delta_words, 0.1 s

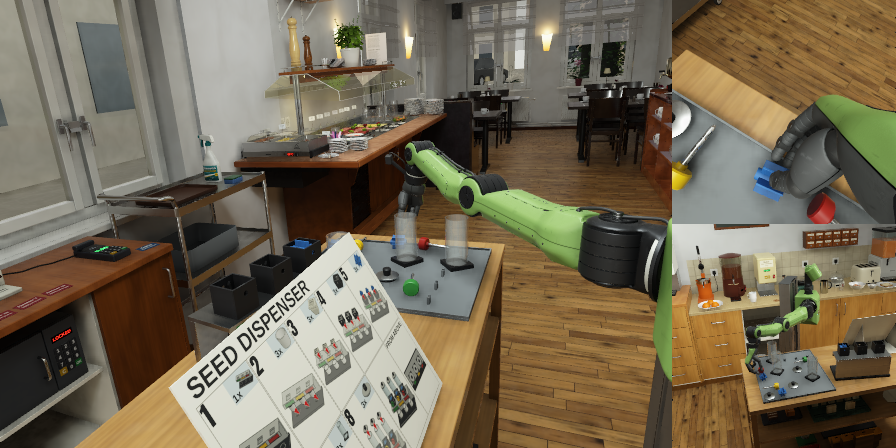R 153 447 1341, -38 85 -36, 24 47 85, 12, tips 15 34 124, 24 60 126, 7 60 125, -10 40 66. Base. Camera 519, -2 30 95, 100 8 0

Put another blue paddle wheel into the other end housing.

R down 15 near 2 tipnear 1t500500500i499500500m500500500r500500500 B500500500
